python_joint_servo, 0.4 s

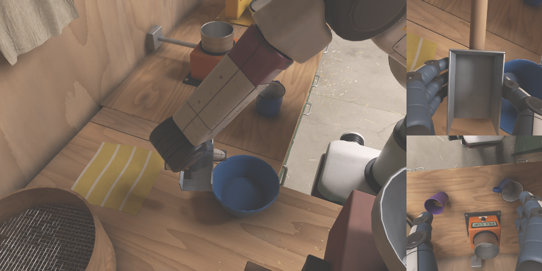R joints 156 29 70 116 -48 -80 -15, 434 -82 296, 0 0 -100, 0 100 0, 126, tips 0 -75 145, 23 74 147, 0 74 147, -23 74 147. L joints 156 29 -25 93 34 -57 -39, 557 414 115, 15 -53 -83, -94 -34 5, 66, tips 0 43 145, 23 -41 147, 0 -41 147, -23 -40 147. Torso joints 129. Camera 334 828 689, 30 -61 -73, -91 -41 -3
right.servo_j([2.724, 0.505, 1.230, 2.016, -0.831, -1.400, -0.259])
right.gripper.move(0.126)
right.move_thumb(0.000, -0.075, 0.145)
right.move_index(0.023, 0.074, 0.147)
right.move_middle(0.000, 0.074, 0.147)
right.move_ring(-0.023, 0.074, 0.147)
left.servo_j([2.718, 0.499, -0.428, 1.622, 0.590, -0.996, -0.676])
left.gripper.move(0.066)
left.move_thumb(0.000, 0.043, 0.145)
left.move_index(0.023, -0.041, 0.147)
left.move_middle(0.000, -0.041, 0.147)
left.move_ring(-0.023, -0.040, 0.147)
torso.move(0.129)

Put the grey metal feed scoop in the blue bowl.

right.servo_j([2.718, 0.505, 1.226, 2.017, -0.835, -1.396, -0.260])
left.servo_j([2.764, 0.572, -0.430, 1.644, 0.463, -1.163, -0.858])
left.gripper.move(0.051)
left.move_thumb(0.000, 0.018, 0.140)
left.move_index(0.023, -0.027, 0.145)
left.move_middle(0.000, -0.026, 0.145)
left.move_ring(-0.023, -0.025, 0.145)
torso.move(0.130)
